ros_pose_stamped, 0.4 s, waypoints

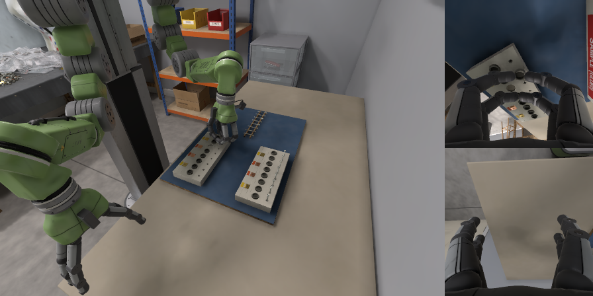R 403 -502 91, 18 0 -98, 0 100 0, 126, tips 18 -74 147, 18 74 147, -18 74 147, -18 -74 147. L 436 -54 55, -7 -15 -99, 87 -49 1, 13, tips 18 16 131, 18 -13 131, -18 -8 128, -18 8 128. Base. Camera 708 -557 516, -35 67 -66, 90 44 -3
right_pose: {position: {x: 0.4029, y: -0.5017, z: 0.0912}, orientation: {x: 0.001, y: 0.996, z: -0.002, w: 0.088}}
right_gripper: {position: 0.1261}
right_thumb: {thumb_x: 0.0184, thumb_y: -0.0739, thumb_z: 0.1467}
right_index: {index_x: 0.0184, index_y: 0.0737, index_z: 0.1467}
right_middle: {middle_x: -0.0184, middle_y: 0.0737, middle_z: 0.1467}
right_ring: {ring_x: -0.0184, ring_y: -0.0737, ring_z: 0.1467}
left_pose: {position: {x: 0.4358, y: -0.0543, z: 0.0552}, orientation: {x: 0.860, y: 0.504, z: -0.070, w: 0.046}}
left_gripper: {position: 0.0130}
left_thumb: {thumb_x: 0.0184, thumb_y: 0.0156, thumb_z: 0.1309}
left_index: {index_x: 0.0184, index_y: -0.0134, index_z: 0.1307}
left_middle: {middle_x: -0.0184, middle_y: -0.0080, middle_z: 0.1279}
left_ring: {ring_x: -0.0184, ring_y: 0.0077, ring_z: 0.1283}
base: {forward: 0.0000, left: 0.0000, turn_left: 0.000}

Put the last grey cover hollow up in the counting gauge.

right_pose: {position: {x: 0.4030, y: -0.5017, z: 0.0912}, orientation: {x: 0.001, y: 0.996, z: -0.002, w: 0.088}}
left_pose: {position: {x: 0.3991, y: -0.0873, z: 0.0459}, orientation: {x: 0.860, y: 0.503, z: -0.075, w: 0.046}}
left_gripper: {position: 0.0000}
left_thumb: {thumb_x: 0.0184, thumb_y: 0.0117, thumb_z: 0.1284}
left_index: {index_x: 0.0184, index_y: -0.0080, index_z: 0.1283}
left_middle: {middle_x: -0.0184, middle_y: -0.0079, middle_z: 0.1276}
left_ring: {ring_x: -0.0184, ring_y: 0.0075, ring_z: 0.1283}
base: {forward: -0.0001, left: 0.0001, turn_left: 0.000}
